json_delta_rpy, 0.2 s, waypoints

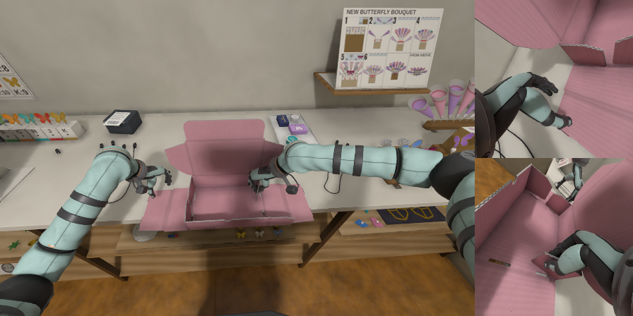R 500 -105 864, 0 0 -100, 38 92 0, 0, tips 13 32 104, 18 40 105, 7 42 104. L 530 221 863, -9 6 -99, -86 49 10, 54, tips 13 -4 104, 20 -68 105, 4 -74 105. Base. Camera 144 -6 1369, 71 -6 -70, -7 -100 1

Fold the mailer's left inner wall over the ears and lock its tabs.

{"right": {"position": {"x": 0.7, "y": -1.7, "z": -10.4}, "rotation": {"roll": -0.1, "pitch": 0.3, "yaw": 0.1}, "thumb": {"thumb_x": 4.4, "thumb_y": 31.2, "thumb_z": -17.0}, "index": {"index_x": -2.9, "index_y": -20.7, "index_z": -12.3}, "middle": {"middle_x": -2.7, "middle_y": -7.4, "middle_z": -4.2}}, "left": {"position": {"x": 0.6, "y": 7.5, "z": 6.3}, "rotation": {"roll": -0.2, "pitch": -0.2, "yaw": -0.2}, "grip": 0.70, "thumb": {"thumb_x": 0.0, "thumb_y": -0.1, "thumb_z": 0.0}, "index": {"index_x": -2.0, "index_y": -6.0, "index_z": 0.0}, "middle": {"middle_x": 0.1, "middle_y": -1.0, "middle_z": 0.6}}, "base": {"forward": 0.1, "left": -0.1, "turn_left": -0.1}}
